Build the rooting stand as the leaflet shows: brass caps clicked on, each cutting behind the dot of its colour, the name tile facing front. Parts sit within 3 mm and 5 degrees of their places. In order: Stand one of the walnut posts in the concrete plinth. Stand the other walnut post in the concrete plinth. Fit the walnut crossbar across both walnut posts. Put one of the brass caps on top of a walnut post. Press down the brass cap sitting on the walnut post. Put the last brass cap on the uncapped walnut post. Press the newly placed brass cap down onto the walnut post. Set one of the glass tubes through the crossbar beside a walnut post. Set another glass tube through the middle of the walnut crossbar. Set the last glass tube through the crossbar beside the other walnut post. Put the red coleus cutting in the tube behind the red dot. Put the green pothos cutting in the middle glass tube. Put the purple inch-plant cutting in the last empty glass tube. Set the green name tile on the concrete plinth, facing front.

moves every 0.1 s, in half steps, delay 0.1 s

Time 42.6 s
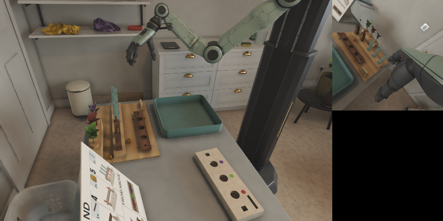C534 R471602522500600500419500442115t519487648i527625649m505626650r484626645e564590529

hold
R508500494
R520498481
R540500463
R558500447
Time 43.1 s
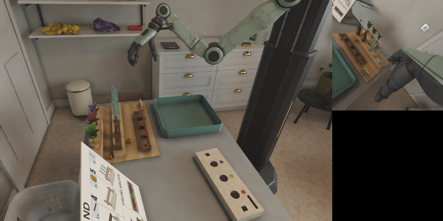C534 R477602516500600500418500442115t519487648i527625649m505626650r484626645e567593527

R571500436
R574500432
R570502434
R563502442
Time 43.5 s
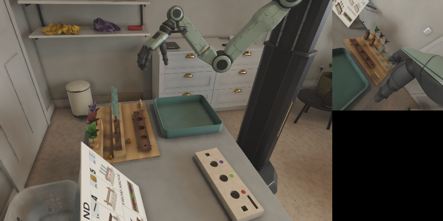C534 R493602501499600500418499442115t519487648i527625649m505626650r484626645e578602520

R550500453
R533500468
R517500485
R504500496
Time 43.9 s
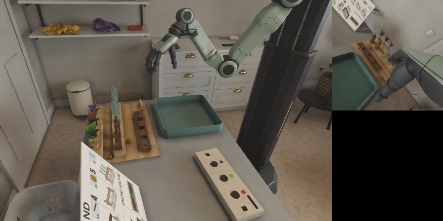C534 R499602495500600500418500442115t519487648i527625649m505626650r484626645e583605516

hold
hold
hold
hold
Ri501500500m501500500r500488501
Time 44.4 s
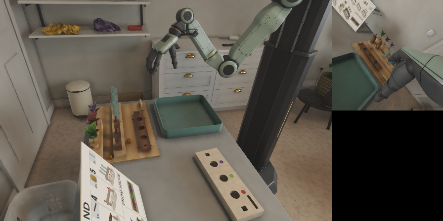C534 R499602495500600500419500442115t519487648i527625649m505626650r484626645e582605516

Ri502500500m502500500r500451492
Ri503500500m502500500r502429465
Rm502500500r503439437
Rr503470444
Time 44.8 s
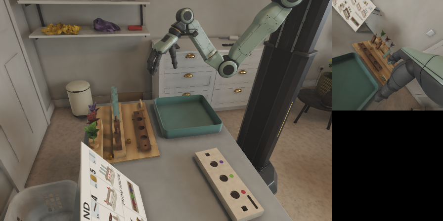C534 R499602495500600500419500442115t519487648i530625649m507626650r485554612e582605516

hold
Rr500500491
hold
B495500500
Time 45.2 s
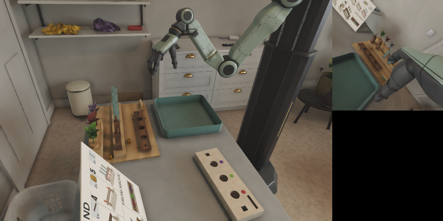C534 R499602495500600500419500442115t519487647i530625649m508626650r487548580e582605516

Rr500500499 B484500500
B473500500
B470500500
B477500500
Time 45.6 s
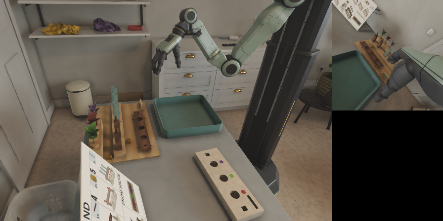C534 R508602501500600500419500442115t519487647i530625649m508626650r486548580e590605522

hold
B499500505
B501500515
B500500525
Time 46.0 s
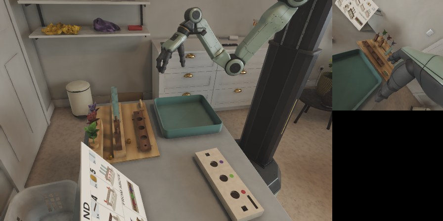C534 R509603499500600500420500440115t519487647i530625649m508626650r486548580e593605522

R508494503 B500500534
R507496501 B500500542
R500502496 B500500548
B500500554
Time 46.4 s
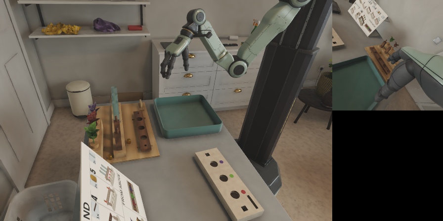C534 R516602481500600500428500431115t519487647i530625649m508626650r486548580e595605514

B500500558
B500500561
B500500563
B500500563
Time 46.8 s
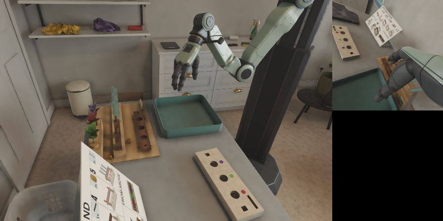C534 R529602455500600500442500418115t519487647i530625649m508626650r486548580e600605502

R499500498 B500500560
B500500556
B500500552
B500500546
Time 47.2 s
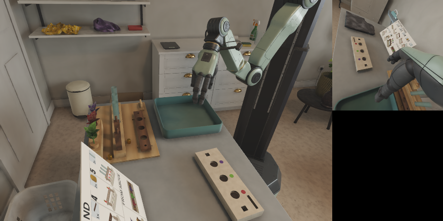C534 R547602430500600500459500409115t519487647i530625649m508626650r486548580e607605492

B500500538
B500500530
R498500501 B500500521
B500500512
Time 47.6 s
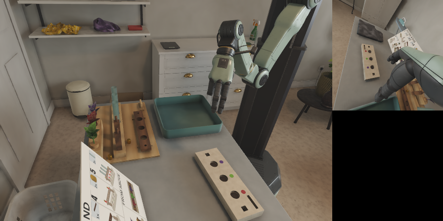C534 R555602422500600500467500406115t519487647i530625649m508626650r486548580e611605487

R497500504 B502500503
B510500499
B522500499
B533500499
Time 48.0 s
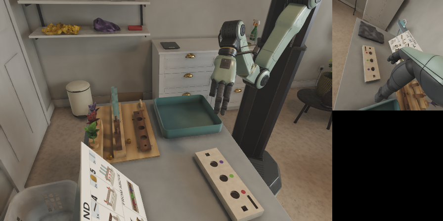C534 R554601418500600499467499406115t519487647i530625649m508626650r486548580e610605482

B542500499
B549500499
B553500499
B554500499
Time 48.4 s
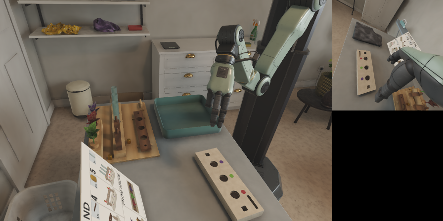C534 R546602394500600500467500406115t519487647i530625649m508626650r486548580e603605462

B553500499
B549500499
B542500499
B532500499
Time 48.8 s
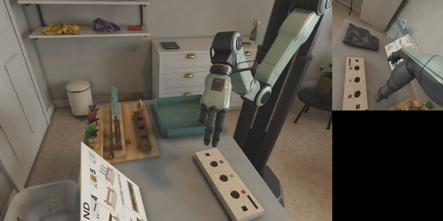C534 R539602376500600500467500406115t519487647i530625649m508626650r486548580e595605442

B522500499
hold
B502500498
B500500494
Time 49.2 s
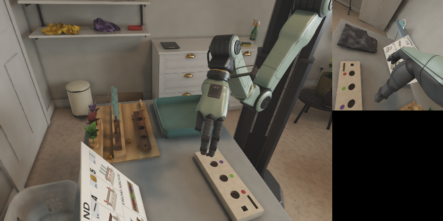C534 R537602372500600500466500406115t519487647i530625649m508626650r486548580e593605437

B500500488
B499500482
B500500476
B500500471
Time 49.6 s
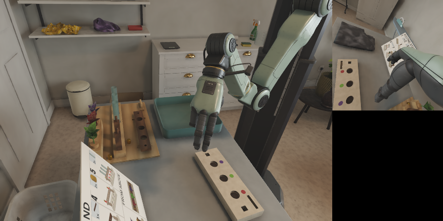C534 R530602379500600500460500408115t519487647i530625649m508626650r486548580e591605439

B500500466
R498500501 B500500462
R498500501 B500500457
B500500453
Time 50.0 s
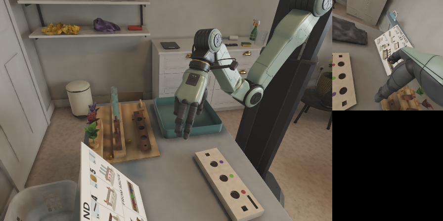C534 R518602394500600500449500414115t519487647i530625649m508626650r486548580e586605446

B500500449
B500500446
B500500442
B500500439
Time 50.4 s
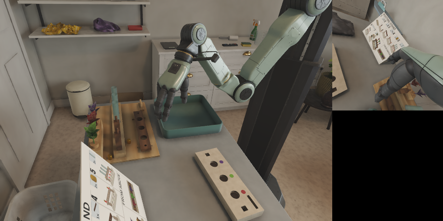C534 R505602414500600500437500422115t519487647i530625649m508626650r486548580e580605456

B500500437
B500500435
R501500502 B500500434
B500500433
